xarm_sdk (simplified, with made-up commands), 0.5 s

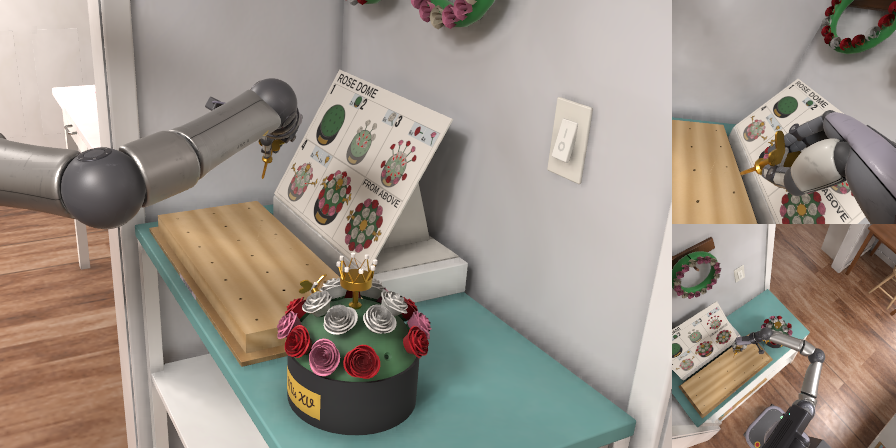R 536 -148 1121, 4 49 -87, 76 56 35, 7, tips 12 28 104, 19 48 105, 5 45 104, -9 37 47. Base. Camera -11 -1245 1503, 48 78 -39, 86 -51 3
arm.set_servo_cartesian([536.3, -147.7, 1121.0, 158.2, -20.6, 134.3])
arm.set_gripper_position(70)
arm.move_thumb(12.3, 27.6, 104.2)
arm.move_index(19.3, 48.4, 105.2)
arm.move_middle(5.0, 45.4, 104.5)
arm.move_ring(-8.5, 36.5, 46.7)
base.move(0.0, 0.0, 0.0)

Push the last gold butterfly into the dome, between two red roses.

arm.set_servo_cartesian([536.4, -148.5, 1120.9, 158.1, -20.7, 134.4])
arm.set_gripper_position(0)
arm.move_thumb(13.4, 37.9, 101.3)
arm.move_index(18.1, 41.3, 103.0)
arm.move_middle(4.7, 41.7, 102.6)
arm.move_ring(-8.5, 35.8, 47.2)
base.move(5.7, -151.4, 4.3)
